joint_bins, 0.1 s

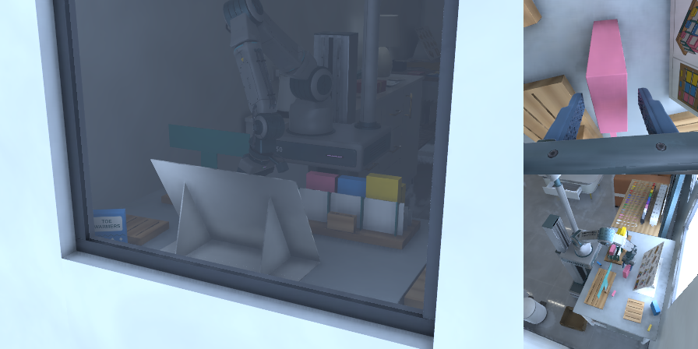R joints 21 47 35 121 -66 50 -14, 466 -13 898, -6 -34 -94, 98 -19 0, 60. Torso joints 613. Base. Camera 2051 885 1507, -84 -45 -29, -47 88 -1

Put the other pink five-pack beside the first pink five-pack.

128 128 128 128 128 128 128 71 128 128 128 128
